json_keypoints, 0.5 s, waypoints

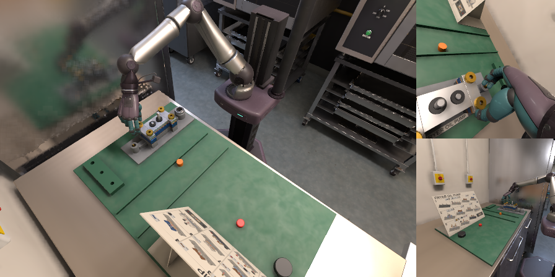R 573 -139 120, -1 -1 -100, 77 64 -2, 55, tips 12 9 125, 24 79 125, 7 80 125, -10 40 66, -21 39 59. Base. Camera 849 449 817, -47 -38 -79, -65 76 2
{"arm": {"points": [574.8, -137.4, 240.0, 544.5, -162.9, 120.7, 601.9, -115.0, 119.3], "thumb": [11.7, 9.4, 124.8], "index": [24.0, 78.9, 125.0], "middle": [6.7, 79.7, 125.4], "ring": [-9.9, 40.1, 66.1], "little": [-21.5, 38.8, 59.5]}, "base": [0.0, 0.0, 0.000]}

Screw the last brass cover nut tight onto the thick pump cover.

{"arm": {"points": [565.2, -149.2, 232.3, 536.0, -173.7, 112.2, 594.8, -124.5, 112.3], "thumb": [15.2, 1.0, 124.1], "index": [24.0, 71.4, 125.0], "middle": [6.7, 71.0, 125.4], "ring": [-10.0, 40.2, 66.2], "little": [-20.8, 38.9, 58.6]}, "base": [0.0, -0.1, -0.001]}
